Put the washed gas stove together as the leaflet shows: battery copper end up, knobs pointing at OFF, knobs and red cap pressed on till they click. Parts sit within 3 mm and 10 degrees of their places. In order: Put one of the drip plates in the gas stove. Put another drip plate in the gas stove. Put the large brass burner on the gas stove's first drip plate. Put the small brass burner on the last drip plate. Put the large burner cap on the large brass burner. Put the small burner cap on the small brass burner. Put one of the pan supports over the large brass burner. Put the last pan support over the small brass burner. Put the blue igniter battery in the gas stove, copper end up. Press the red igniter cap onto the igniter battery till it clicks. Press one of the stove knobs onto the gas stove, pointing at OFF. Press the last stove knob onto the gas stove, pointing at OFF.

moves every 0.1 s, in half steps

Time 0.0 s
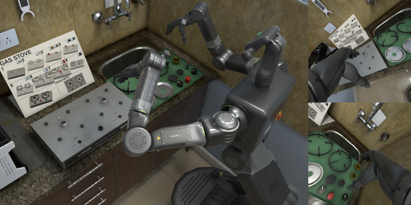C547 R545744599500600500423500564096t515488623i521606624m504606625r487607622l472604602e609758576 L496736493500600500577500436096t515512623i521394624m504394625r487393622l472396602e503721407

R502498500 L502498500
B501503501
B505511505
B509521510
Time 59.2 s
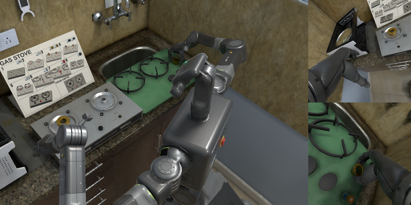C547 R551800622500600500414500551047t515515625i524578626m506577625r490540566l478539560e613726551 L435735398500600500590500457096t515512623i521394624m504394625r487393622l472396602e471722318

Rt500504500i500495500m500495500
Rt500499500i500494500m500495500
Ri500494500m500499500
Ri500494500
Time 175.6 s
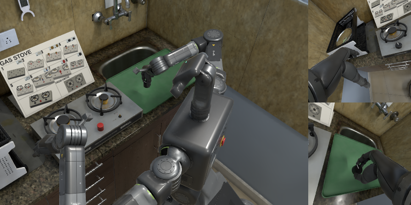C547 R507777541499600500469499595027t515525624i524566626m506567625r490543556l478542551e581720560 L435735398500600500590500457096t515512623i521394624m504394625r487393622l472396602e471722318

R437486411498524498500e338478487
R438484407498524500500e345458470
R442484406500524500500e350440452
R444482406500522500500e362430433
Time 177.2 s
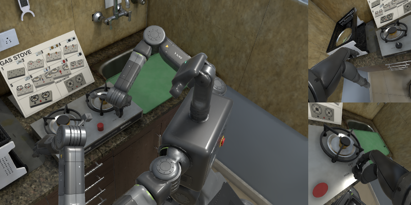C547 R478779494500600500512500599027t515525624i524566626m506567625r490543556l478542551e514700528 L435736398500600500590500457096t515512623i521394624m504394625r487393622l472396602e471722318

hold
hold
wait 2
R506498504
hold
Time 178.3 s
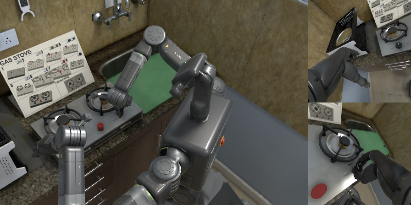C547 R479779494500600500513500599027t515525624i524566626m506567625r490543556l478542551e515700528 L435736398500600500590500457096t515512623i521394624m504394625r487393622l472396602e471722318

R502510502500502502500
R504510502
R502510500
R502508500
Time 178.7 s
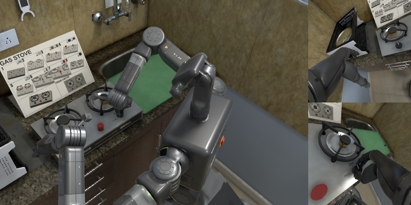C547 R479782494499600500514500599027t515525624i524566626m506567625r490543556l478542551e514701528 L435736398500600500590500457096t515512623i521394624m504394625r487393622l472396602e471722318

R502508502
R502510502
R502510502
R502510500
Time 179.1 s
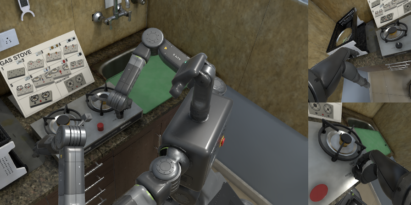C547 R479784494499600500514500599027t515525624i524566626m506567625r490543556l478542551e513703528 L435736398500600500590500457096t515512623i521394624m504394625r487393622l472396602e471722318

R502510500
R502514502
R502518502t503536485m500484494
R502522502
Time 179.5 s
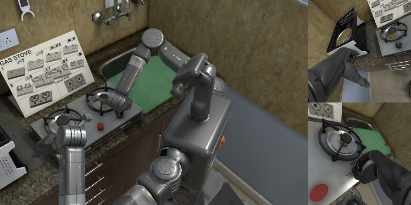C547 R479785494498600500514500599027t514525624i524566625m506567625r490543556l478542551e513703528 L435735398500600500590500457096t515512623i521394624m504394625r487393622l472396602e471722318

R502524502t505536485m500483493
R500500502500500500500
hold
R500502502
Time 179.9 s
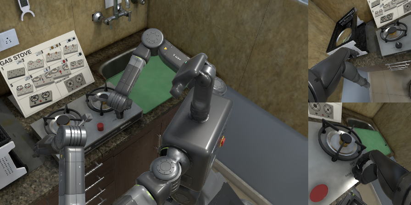C547 R479784494498600500514500599027t514524624i524566625m506567625r490543556l478542551e513703528 L435736398500600500590500457096t515512623i521394624m504394625r487393622l472396602e471722318

hold
R502502502498500500500
hold
hold
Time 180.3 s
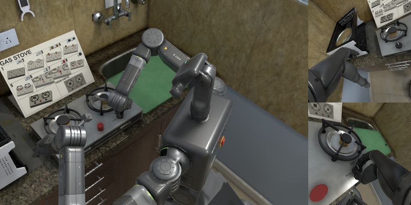C547 R479784494498600500514500599027t514525624i524566625m506567625r490543556l478542551e514703528 L435735398500600500590500457096t515512623i521394624m504394625r487393622l472396602e471722318

R502498500500500498500
R502494500
hold
R502494502
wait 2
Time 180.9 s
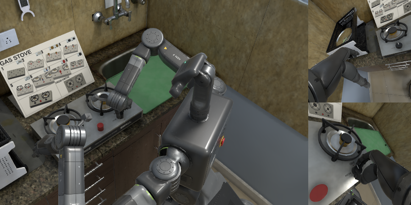C547 R479784494499600500514500599027t514524624i524566625m506567625r490543556l478542551e513703528 L435736398500600500590500457096t515512623i521394624m504394625r487393622l472396602e471722318

R502496500t503525492i498487496m500489496
Rt501506499i500497499m500497499
R502498500t500499500i500501500m500501500
Rt500499500i500501500m500501500
R502498502t500498500i499502500m500501500
R502492502t500498500i500502500m500502500
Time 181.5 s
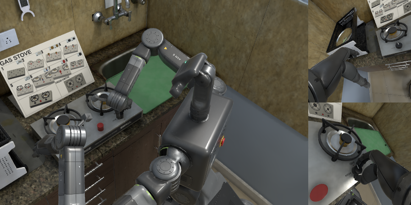C547 R479784494499600500514500599032t514522624i524569626m506569625r490543556l478542551e513703528 L435736398500600500590500457096t515512623i521394624m504394625r487393622l472396602e471722318

R502468502t500494500i500507500m500507500r500499502l500499501
R506444500t501490500i500511500m500512500r500497503l501497503e514454495
R515422491t501487500i500515500m500516500r500498506l500499504e521420482
R526410476m500511500r500499504l500499503e525398466
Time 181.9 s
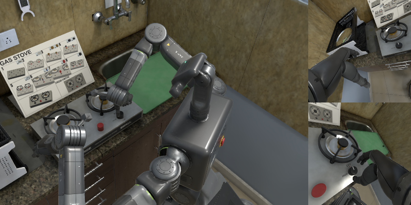C547 R480774493499600500514500599053t515513624i524580626m506581625r490540559l478540553e516694527 L435736398500600500590500457096t515512623i521394624m504394625r487393622l472396602e471722318

R545416458m500505500r500500503l501499506e526396450
R560434443500500498500r500500502e520420452
R562452441r500500502e511450461
R556466447r500500502e505466467
